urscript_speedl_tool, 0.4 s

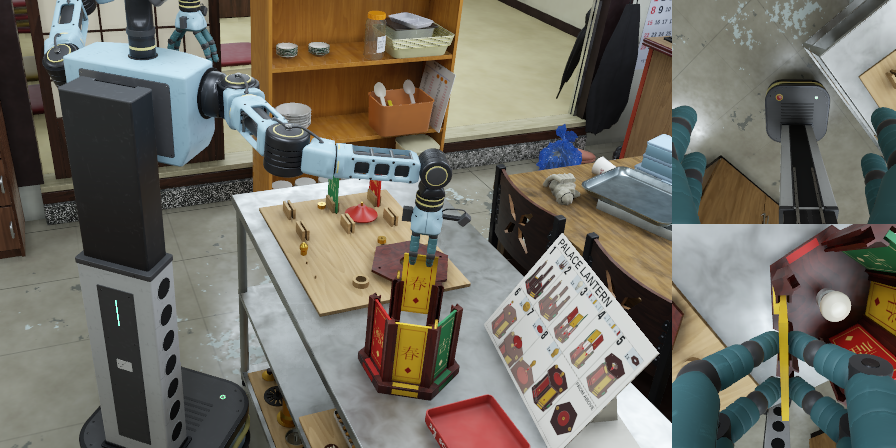R 229 880 1331, -1 100 0, -17 -1 -99, 0, tips 19 -8 130, 19 8 130, -19 8 130, -19 -7 130. L -385 684 2051, 0 100 0, 94 0 -33, 112, tips 19 66 131, 19 -66 131, -19 -66 131, -19 66 131. Base. Camera 1126, 2 52 86, 100 -5 0

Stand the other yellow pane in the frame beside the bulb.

speedl(in_tool([0.000, 0.000, 0.123, 0.00, 0.00, 0.00]), a=5) # right
rq_move(255) # right
set_thumb([0.000, 0.000, 0.000]) # right
set_index([0.000, 0.000, 0.000]) # right
set_middle([0.000, 0.000, 0.000]) # right
set_ring([0.000, 0.000, 0.000]) # right
speedl(in_tool([0.000, 0.000, 0.000, 0.00, 0.00, 0.00]), a=5) # left
rq_move(0) # left
set_thumb([0.000, 0.000, 0.000]) # left
set_index([0.000, 0.000, 0.000]) # left
set_middle([0.000, 0.000, 0.000]) # left
set_ring([0.000, 0.000, 0.000]) # left
set_base([0.000, 0.000, 0.000])
